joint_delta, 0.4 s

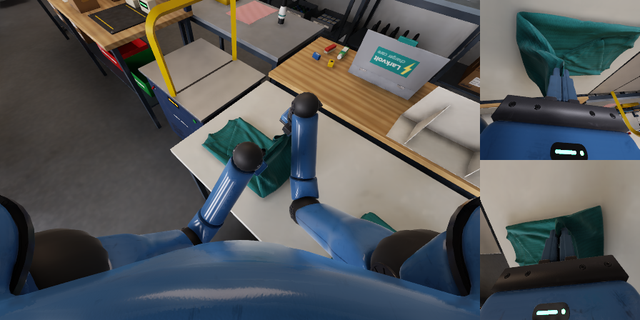R joints -4 21 112 -4 -113 -133, 577 -200 183, 34 -5 -94, -68 -70 -21, 8. L joints -43 10 126 -11 -111 -10, 429 -53 183, 42 -15 -89, 69 70 20, 5. Torso joints 667. Base. Head 0 60. Camera 97 0 776, 50 0 -87, 0 -100 0

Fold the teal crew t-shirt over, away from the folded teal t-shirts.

R500500500500500500501 L500500500500500500495 B566565500
